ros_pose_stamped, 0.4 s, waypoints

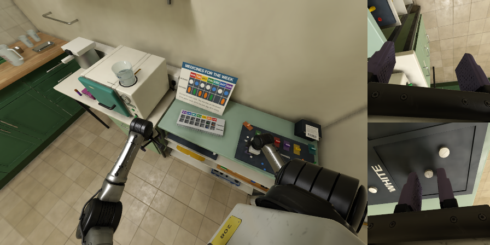R 104 -532 920, 0 0 -100, -39 92 0, 26. L 512 -76 1077, 0 0 -100, 0 100 0, 94. Base. Camera 209 -45 1715, 37 -34 -87, -67 -74 0
right_pose: {position: {x: 0.1039, y: -0.5319, z: 0.9200}, orientation: {x: 0.199, y: -0.980, z: 0.001, w: 0.002}}
right_gripper: {position: 0.0260}
left_pose: {position: {x: 0.5123, y: -0.0760, z: 1.0768}, orientation: {x: 0.000, y: 1.000, z: 0.000, w: 0.000}}
left_gripper: {position: 0.0940}
base: {forward: 0.0000, left: 0.0000, turn_left: 0.000}

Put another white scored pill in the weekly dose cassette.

right_pose: {position: {x: 0.1035, y: -0.5313, z: 0.9033}, orientation: {x: 0.199, y: -0.980, z: 0.001, w: 0.002}}
left_pose: {position: {x: 0.5121, y: -0.0758, z: 1.0766}, orientation: {x: 0.000, y: 1.000, z: 0.000, w: 0.000}}
